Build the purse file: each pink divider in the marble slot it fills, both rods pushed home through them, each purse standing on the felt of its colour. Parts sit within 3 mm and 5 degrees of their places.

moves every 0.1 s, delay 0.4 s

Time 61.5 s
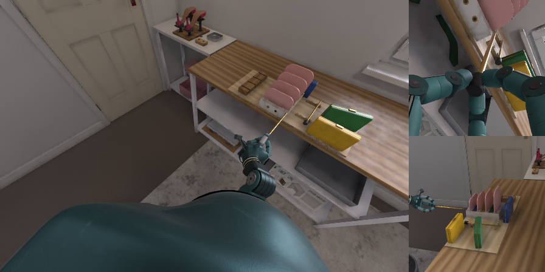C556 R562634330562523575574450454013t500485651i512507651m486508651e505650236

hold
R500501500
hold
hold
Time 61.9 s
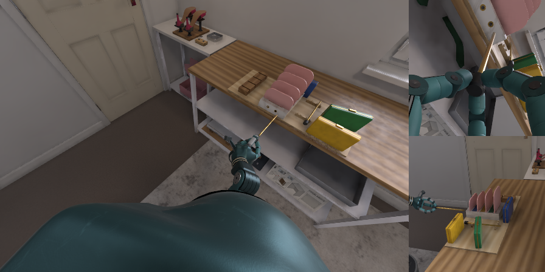C556 R557639333562523575574450454013t500485651i512507651m486508651e503650232

R498502504
R496504509
R496505514501501499500
R498506516502501498500
R502504514
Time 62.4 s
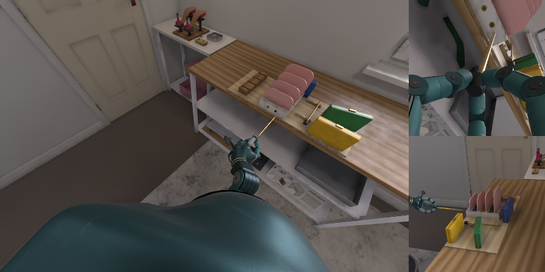C556 R557639334562523575574450455013t500485651i512507651m486508651e504650233

R506502511501501499500
R507501509i468483474m532480473
R507501508
R506502506
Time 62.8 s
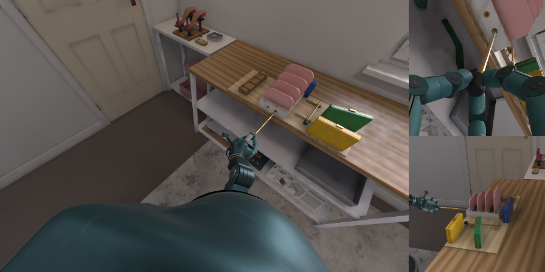C556 R556641340563520575573450453013t500485651i512507651m486508651e505650235

R506501505
hold
Rt499525484i468483474m532480473
R501501502t499525484i468483474m532480473
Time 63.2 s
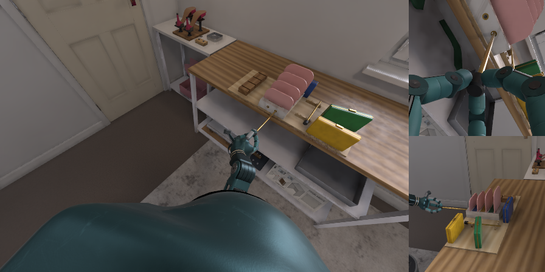C556 R559641343564520575572450452013t500485651i512507651m486508651e507651238

Rt499525484i468483474m532480473
R502501502t499525484i468483474m532480473
R506501505t499525484i468483474m532480473
R510501510t499525484i468483474m532480473
